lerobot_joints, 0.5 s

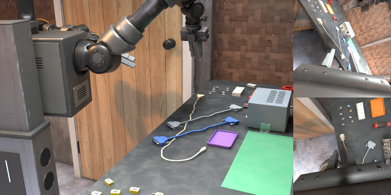R joints -11 135 3 107 -49 25 -39, 480 -530 229, 30 -6 -95, -19 -98 0, 24. L joints 96 -2 -90 108 -23 -12 -34, 363 -270 212, -7 -92 -40, -73 -22 64, 46. Torso joints 608. Camera -966 -695 523, 91 25 -32, 25 -97 -4
{"right_j1.pos": -11.4, "right_j2.pos": 135.2, "right_j3.pos": 3.1, "right_j4.pos": 107.4, "right_j5.pos": -48.7, "right_j6.pos": 24.8, "right_j7.pos": -38.8, "right_grip.pos": 22, "left_j1.pos": 96.3, "left_j2.pos": -1.7, "left_j3.pos": -90.3, "left_j4.pos": 107.8, "left_j5.pos": -22.9, "left_j6.pos": -11.7, "left_j7.pos": -34.0, "left_grip.pos": 42, "t1.pos": 608.0}

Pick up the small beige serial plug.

{"right_j1.pos": -11.2, "right_j2.pos": 135.4, "right_j3.pos": 3.0, "right_j4.pos": 107.2, "right_j5.pos": -48.7, "right_j6.pos": 25.2, "right_j7.pos": -38.9, "right_grip.pos": 22, "left_j1.pos": 96.5, "left_j2.pos": -1.7, "left_j3.pos": -89.8, "left_j4.pos": 107.7, "left_j5.pos": -23.4, "left_j6.pos": -11.5, "left_j7.pos": -33.7, "left_grip.pos": 42, "t1.pos": 554.0}
